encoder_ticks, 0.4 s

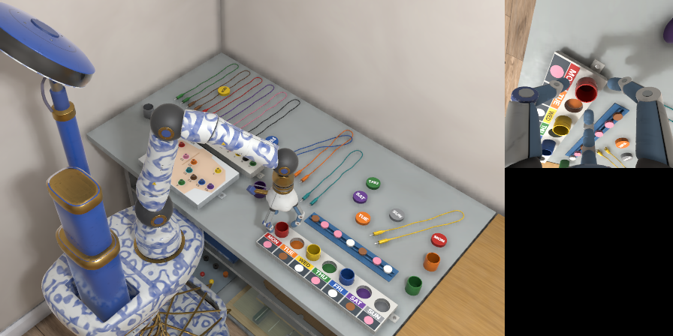R joints 27 6 -25 112 3 62 -52, 300 -285 67, 0 0 -100, 100 -1 0, 65, tips 0 -41 146, 35 20 147, -35 20 147. Torso joints 345. Base. Camera -610 -967 1487, 52 45 -73, 67 -74 2
2352,2118,1768,3323,2078,2757,1456,65,0,-41,146,35,20,147,-35,20,147,345,0,0,2048

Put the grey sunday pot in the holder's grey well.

2257,1991,1849,3425,2027,2776,1652,79,0,-48,146,42,24,147,-42,24,147,345,0,0,2048
